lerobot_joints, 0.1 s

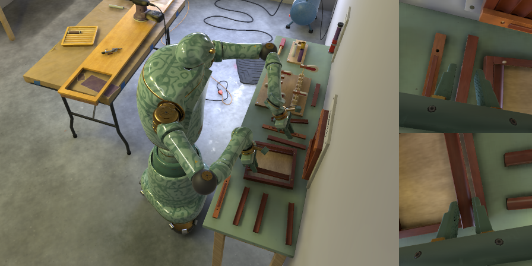R joints 94 46 -95 127 -152 98 49, 474 -160 62, 38 2 -93, 9 -100 2, 23. L joints 102 26 -105 102 -148 82 60, 592 87 67, 53 -2 -85, -3 -100 0, 31. Torso joints 257. Camera 534 -1089 1361, -21 61 -76, 94 33 0
{"right_j1.pos": 94.2, "right_j2.pos": 45.6, "right_j3.pos": -94.6, "right_j4.pos": 126.9, "right_j5.pos": -151.5, "right_j6.pos": 97.9, "right_j7.pos": 49.1, "right_grip.pos": 21, "left_j1.pos": 102.5, "left_j2.pos": 26.0, "left_j3.pos": -104.5, "left_j4.pos": 101.5, "left_j5.pos": -148.5, "left_j6.pos": 82.5, "left_j7.pos": 59.9, "left_grip.pos": 28, "t1.pos": 256.7}

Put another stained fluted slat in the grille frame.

{"right_j1.pos": 92.4, "right_j2.pos": 45.6, "right_j3.pos": -95.1, "right_j4.pos": 125.1, "right_j5.pos": -152.8, "right_j6.pos": 95.8, "right_j7.pos": 48.9, "right_grip.pos": 11, "left_j1.pos": 100.6, "left_j2.pos": 25.1, "left_j3.pos": -104.4, "left_j4.pos": 100.1, "left_j5.pos": -146.6, "left_j6.pos": 82.3, "left_j7.pos": 59.1, "left_grip.pos": 28, "t1.pos": 256.7}
